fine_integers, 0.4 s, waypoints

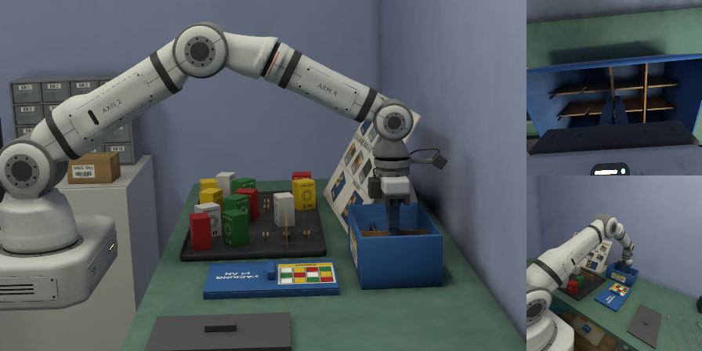R 748 -19 64, 0 0 -100, 3 -100 0, 2. Base. Camera 572 -1500 520, -4 98 -22, 100 4 -4
74774,-1932,6447,-31388,-479,54,188,0,0,0

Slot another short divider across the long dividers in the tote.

74834,-1898,4099,-31388,-479,59,0,-82,0,0
